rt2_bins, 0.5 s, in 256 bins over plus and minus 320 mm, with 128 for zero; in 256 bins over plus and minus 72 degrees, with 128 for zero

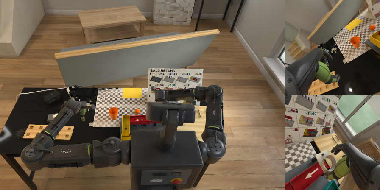R 479 -114 182, -1 0 -100, 48 -88 0, 72, tips 15 3 124, 24 90 125, 7 90 125, -10 41 64, -22 40 58. L 402 424 231, 1 -1 -100, -100 0 -1, 36, tips 15 -11 124, 15 -82 125, 6 -43 74, -10 -40 66, -21 -39 59. Base. Camera -424 151 1247, 70 -6 -71, -4 -100 5

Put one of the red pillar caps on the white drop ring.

0 128 128 135 128 128 128 62 128 128 128 128 128 128 128 128 128 128 128 128 128 128 129 128 128 128 128 128 128 158 128 128 128 128 128 128 128 128 128 128 128 128 128 128 128 128 128 128
